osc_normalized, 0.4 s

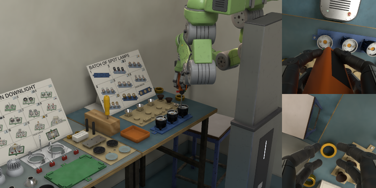R 472 -295 116, 0 0 -100, -50 87 0, 28, tips 18 -22 147, 18 22 146, -18 22 146, -18 -22 146. L 350 -75 189, 2 -1 -100, -12 99 -1, 18, tips 21 15 144, 18 -19 145, -18 -17 145, -18 17 145. Base. Camera -807 1559 995, 61 -69 -39, -75 -66 0

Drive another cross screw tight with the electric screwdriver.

[0.002, -0.002, -0.002, 0.000, 0.000, 0.000, 0.55, 0.000, 0.000, 0.000, 0.000, 0.000, 0.000, 0.000, 0.000, 0.000, 0.000, 0.000, 0.000, 0.005, 0.038, 0.104, -0.004, -0.001, -0.030, 0.96, 0.000, 0.000, 0.000, 0.000, 0.000, 0.000, 0.000, 0.000, 0.000, 0.000, 0.000, 0.000, 0.000, 0.000, 0.000]
